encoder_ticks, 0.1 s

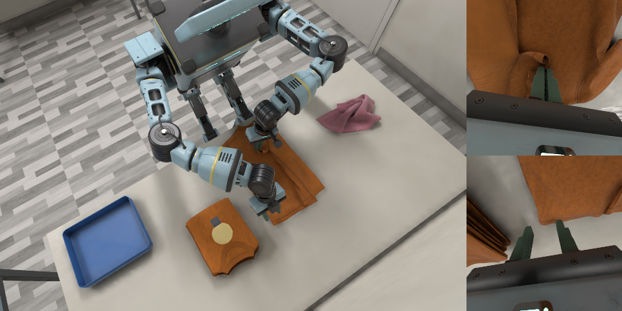R joints 129 20 -102 63 -94 69 -135, 716 -154 53, 32 2 -95, -1 100 1, 40. L joints 127 12 -99 99 94 -71 75, 463 -44 29, 0 -18 -98, -18 -97 17, 2. Torso joints 305. Base. Camera 867 -329 999, -40 17 -90, 52 85 -7
3515,2279,884,2770,984,2828,513,40,3498,2188,925,3171,3113,1235,2907,2,305,0,0,2048

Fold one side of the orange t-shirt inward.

3515,2279,884,2770,984,2828,513,40,3497,2186,926,3170,3112,1236,2908,2,305,0,0,2048
